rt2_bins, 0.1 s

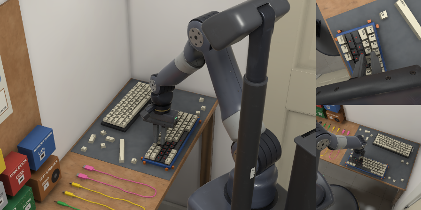R 448 81 57, -8 12 -99, 83 55 0, 14. Base. Camera -745 835 1252, 68 -43 -59, -54 -84 -2

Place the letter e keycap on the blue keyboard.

0 128 127 127 128 128 128 231 128 128 128
